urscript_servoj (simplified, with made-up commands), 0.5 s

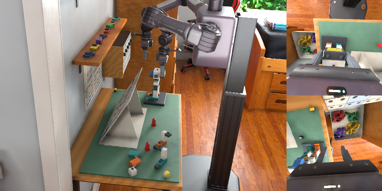R joints 116 57 -129 107 -70 8 -47, 457 -311 229, 0 0 -100, 5 -100 0, 44. L joints 102 -17 -109 93 -66 10 22, 313 -147 201, 0 0 -100, -4 100 0, 76. Torso joints 739. Base. Camera 95 1689 954, 16 -88 -45, -98 -20 4
right: servoj([2.0289, 1.0030, -2.2516, 1.8617, -1.2249, 0.1415, -0.8171])
right: rq_move(153)
left: servoj([1.7862, -0.2978, -1.9105, 1.6175, -1.1595, 0.1830, 0.3839])
left: rq_move(79)
set_torso([0.739])
set_base([0.000, 0.000, 0.0000])

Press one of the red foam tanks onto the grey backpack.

right: servoj([2.0291, 1.0029, -2.2514, 1.8628, -1.2251, 0.1410, -0.8163])
left: servoj([1.8677, -0.2248, -1.7832, 1.7613, -1.2426, 0.2278, 0.4588])
set_base([0.000, 0.000, -0.0001])
